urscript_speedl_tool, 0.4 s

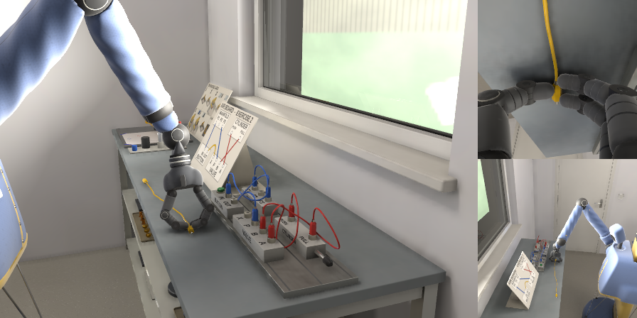R -143 530 1196, 15 95 -28, 98 -10 16, 5, tips 0 -16 158, 15 9 159, -15 14 160. Base. Camera 538, 0 27 96, 100 1 0

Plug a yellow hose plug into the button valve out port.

speedl(in_tool([-0.018, 0.011, -0.100, -0.05, 0.20, 0.15]), a=5)
rq_move(255)
set_thumb([0.000, -0.008, 0.012])
set_index([0.000, 0.006, 0.008])
set_middle([0.000, 0.007, 0.008])
set_base([0.000, 0.000, 0.000])
